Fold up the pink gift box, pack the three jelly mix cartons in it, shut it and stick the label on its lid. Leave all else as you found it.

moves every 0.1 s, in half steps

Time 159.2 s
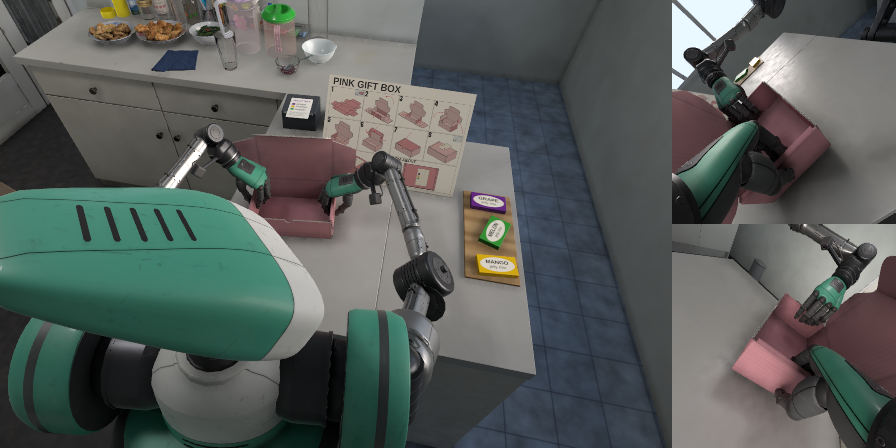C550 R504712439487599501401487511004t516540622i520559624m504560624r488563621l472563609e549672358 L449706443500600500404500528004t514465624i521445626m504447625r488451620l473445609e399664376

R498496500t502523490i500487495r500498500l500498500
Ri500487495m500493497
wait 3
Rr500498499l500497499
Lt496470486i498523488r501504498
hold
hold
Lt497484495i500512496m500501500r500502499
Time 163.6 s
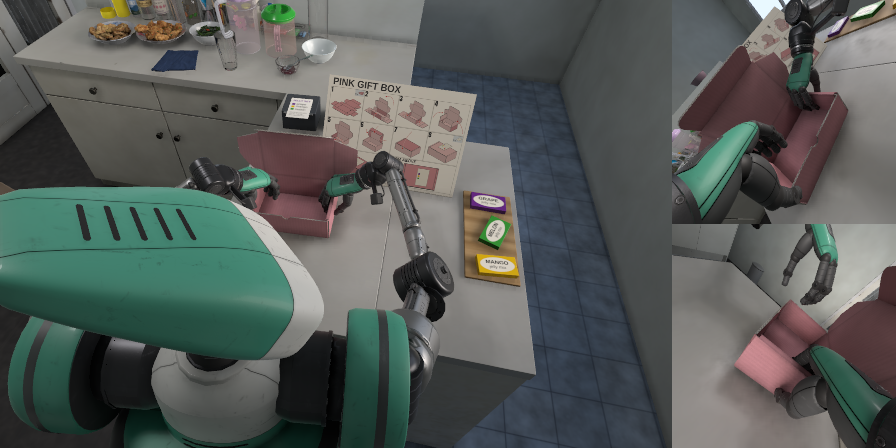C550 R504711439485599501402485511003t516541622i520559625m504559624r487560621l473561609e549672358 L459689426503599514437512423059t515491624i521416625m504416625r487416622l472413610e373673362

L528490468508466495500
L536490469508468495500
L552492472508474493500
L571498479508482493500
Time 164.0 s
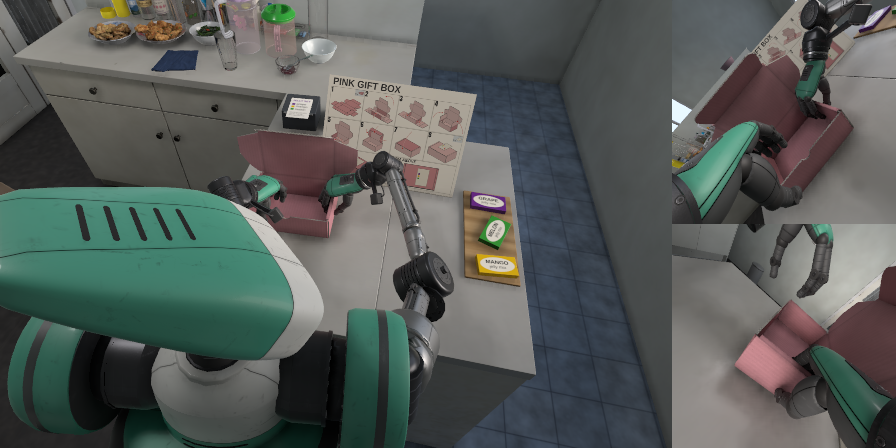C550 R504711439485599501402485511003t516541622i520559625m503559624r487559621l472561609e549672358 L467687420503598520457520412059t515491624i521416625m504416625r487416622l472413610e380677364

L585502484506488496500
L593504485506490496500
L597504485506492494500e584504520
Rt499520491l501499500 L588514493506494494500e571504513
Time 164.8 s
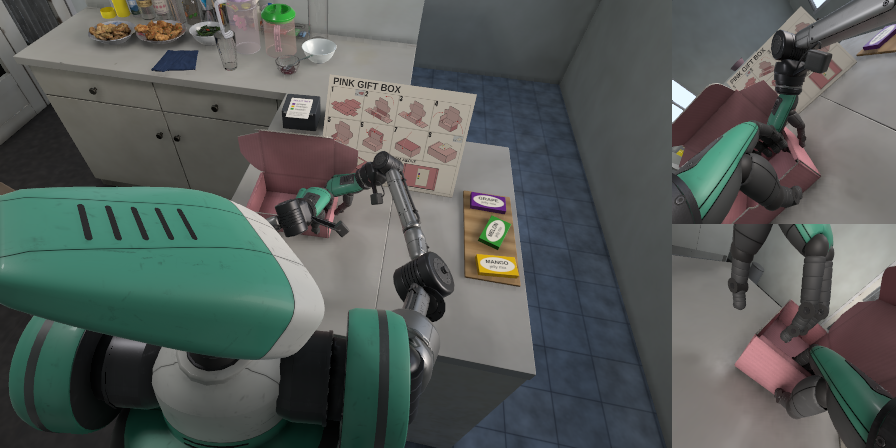C550 R504712439485599501402485511003t516541622i520559625m503559624r487559621l473561609e549672358 L497694419506596526468527409059t515491624i521416625m504416625r487416622l472413610e405680369

hold
hold
hold
hold
L498498498
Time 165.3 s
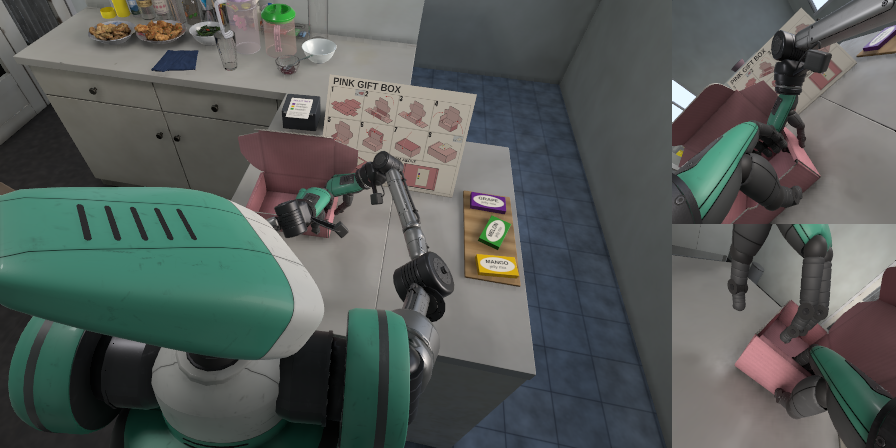C550 R504711439485599501402485511003t516541622i520559625m503559624r487559620l473561609e549672358 L496694419507596527468527409059t515491624i521416625m504416625r487416622l472413610e405680369

hold
hold
hold
Rt497515494i501488496 L494514502500510500500
Rt497512495i501490496m501492496r500499500 L490526505500518500500
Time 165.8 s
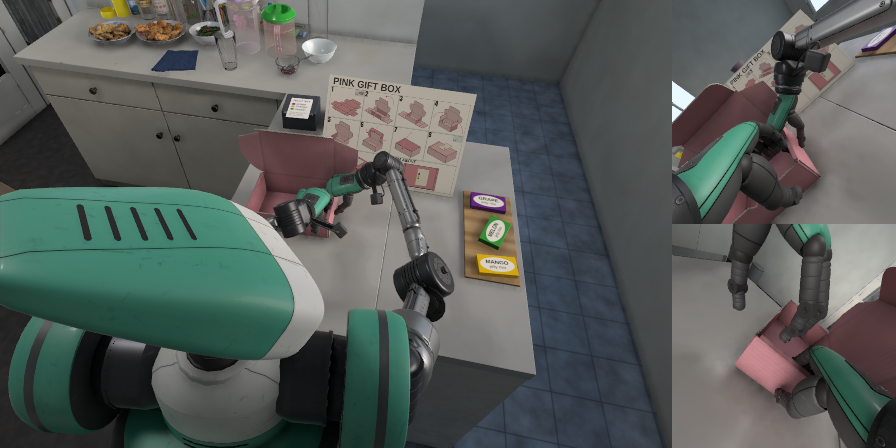C550 R504711439485599501402485511003t516540623i520559625m504559624r487559620l473560609e549672358 L496695419507596526465527410059t515491624i521416625m504416625r487416622l472413610e403681369

Rt497510496i501491497m501493496 L490528505500514500500
Rt497509497i500493498m501494497r501500500 L496522502500508500500
Rt497509497i500494498 L500518500
Rt498511496 L498520498
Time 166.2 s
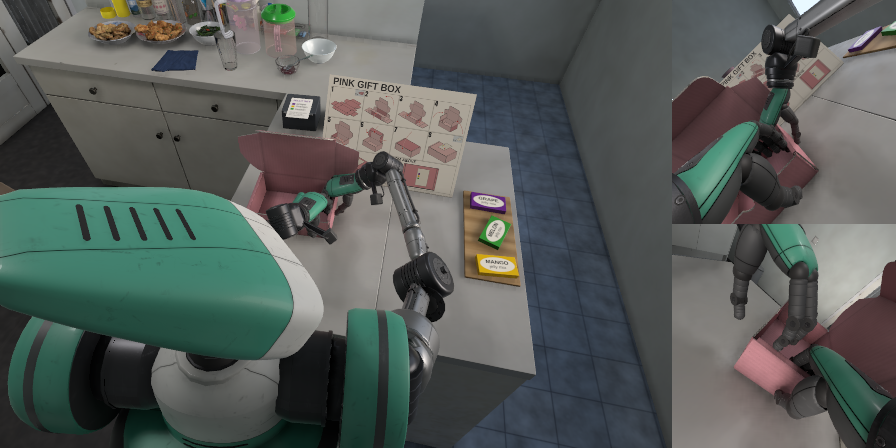C550 R504712439485599501402485511005t514538623i522559625m504558624r488559621l473560609e549672358 L495699420510596526458528413060t515491624i521414625m504416625r487416622l472413610e400682367

Rt499511496 L498526498i500502501
Rt500512496 L500528500
Rt501511496i499495499m500495498 L500528500i501505501
Li501507501
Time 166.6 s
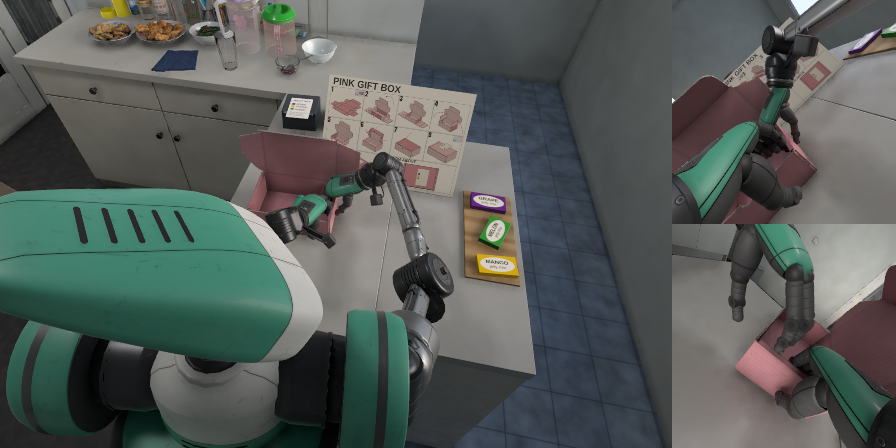C550 R503712439485599502402485511005t513538624i522558625m504558623r488559621l473560609e549672358 L495700419511595529459531414062t515491624i520411625m504416625r487416622l472413610e399683366

Li501508501
Li501509501
Rt502513496i500495498 Li501510501
Li501511501
hold
Li501512500
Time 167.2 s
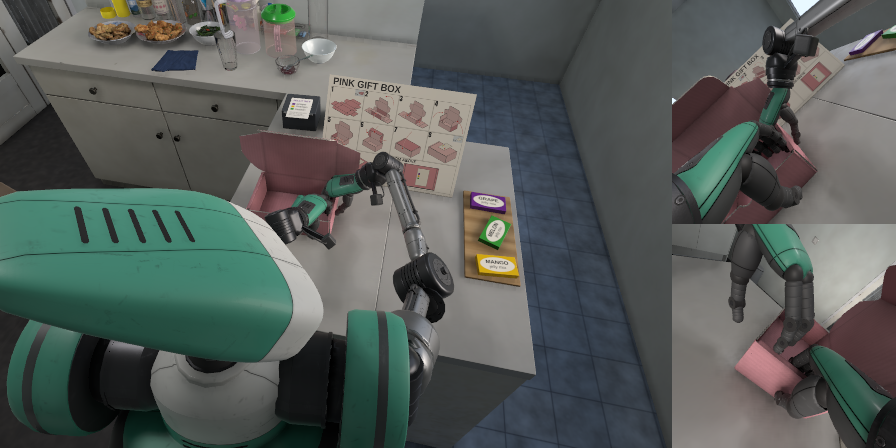C550 R504712439485599502402485511005t514538624i522558625m504558624r488559621l473560609e549672358 L495700420512595529459532414062t515491624i520412626m504416625r487416622l472413610e399684366

Rt504516494i499493498m500494498 L498520502
Rt505526488i499488495m500492496r500499500 L498494496i502513500
Rt505528487i499486495m500491496 L495466490t500503500i502510500m500496500r500496500l500497499
L490446497492504505500t500505500i501506500m500494500r500494500l501498500e499472518
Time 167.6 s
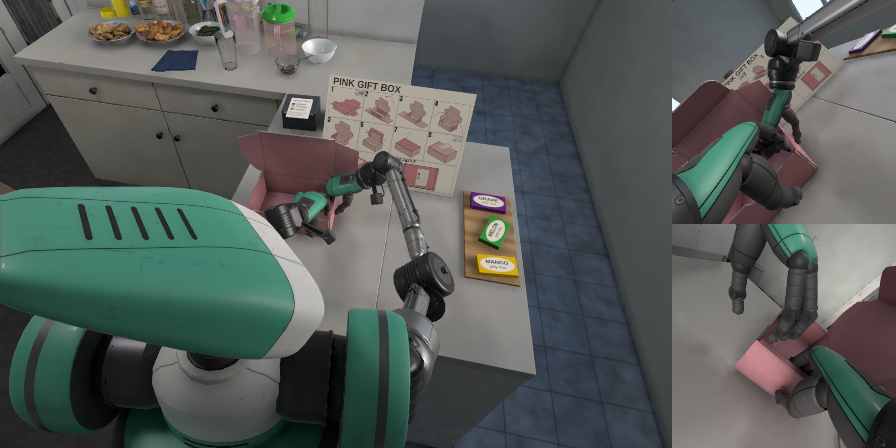C550 R504711440485599501402484511004t514539623i522558625m503558624r488559621l473560609e549672358 L494696419510596526458528414059t515492624i522422625m504414625r487414622l472411609e399683367

Rt504521491i498489496m501493497 L481446509492510505500i499493500m500495500e487466519
Rt501507498i499496499m501497499 L462472529490520507500i499490500l500499500e469468510
Rt500499500i500501500m500501500r500501500l500501500 L449494548487528509500i499491500l500498499
Rt500498500r500502500l500502500 L442502558485532511500
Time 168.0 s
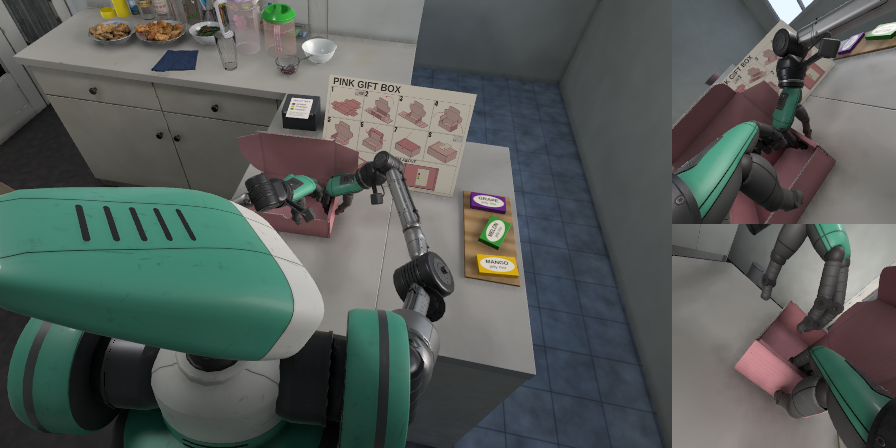C550 R504711439485599502402485511007t514537624i522560626m504559624r488559621l473561609e549672358 L486691426508598517443518420069t515495624i521412626m504411625r487410622l473410609e393676370

Rt500498500i500502500m500502500r500503500l500503500 L440504561487532509500
Rt500498500i500502500m500502500r500503500l500503500 L442504558487532509500
R500498498500502500500t500494500i500505500m500506500r500506500l500506500 L442506556487532509500
R498488496497512492500t501490500i500508499m500509500r500509501l500508500 L448510554486530507500
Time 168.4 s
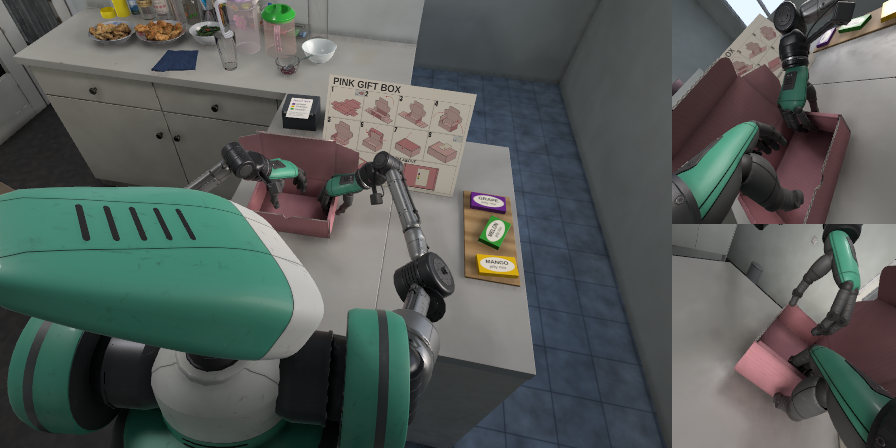C550 R504711439485599501402485513015t514533624i522563626m504563624r488565621l473566609e549672358 L473692438504600506425506434070t515496624i521411626m504411625r487410622l474412609e388670371

R493478492497524484500i499507500m500507501r499506501e531498486 L453522548488526507500
R491474489497530482500t501494500l500504500 L470548530494516506500
R491472487497532484500 L485572515498508502500
R493462486497532490500t500493500i500506500m500506500r500506500l500507500 L494588504
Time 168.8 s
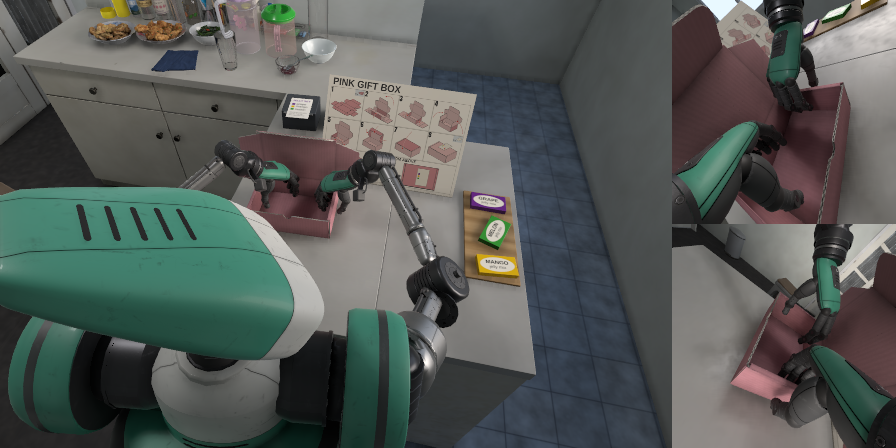C550 R502705437498600501406498535028t515525624i521569626m504569625r487569622l473571609e555672355 L467704444501600501418501443070t515496624i521411626m504411625r487410622l474412609e390670372

R495452488498534494500t500497501i500502500m500502500r500502500l500502500 L498588500
R497448488498536498500t500495501i500504500m500505500r500504500l500504500 L500568498
R499448490500536502500r500502500 L500542498
R512460495498536506500t500498500 L500520498
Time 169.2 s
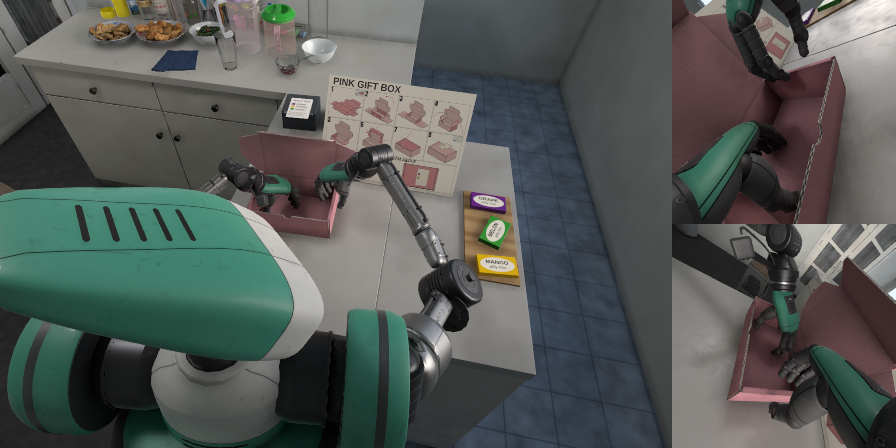C550 R502694435499600501419499558039t515520625i521574626m504574625r487574622l473576609e560670352 L467715444501600501418502443071t515497624i521411626m504411625r487410622l474412609e390675369

R522476504499536508500
R529486510499534510500
R529488510499534510500 Lt501498501
R529486508499534512500
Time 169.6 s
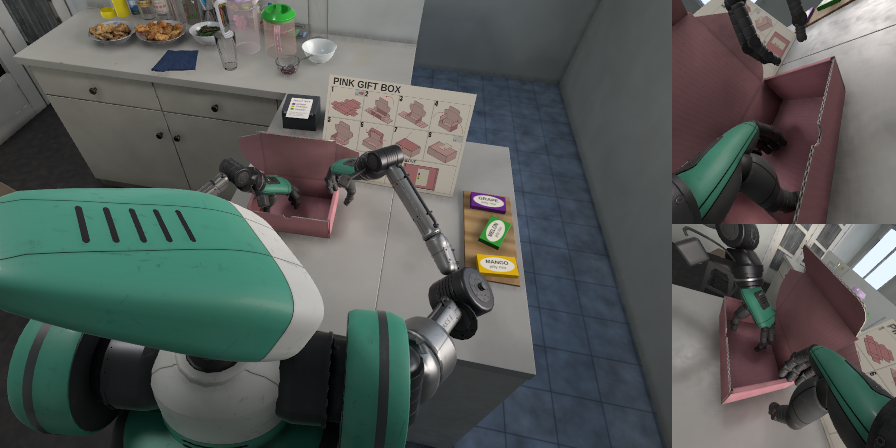C550 R508691436492600501437494578040t515519625i521574626m504575625r487575622l473577609e565670348 L467715444501600501418502443071t514497624i521411626m504411625r487410622l474412609e391675369

R529486508499534512500 Lt502497501m501500500
R531488508499534510500
R529486510499536510500
R529488510499536510500e519494485
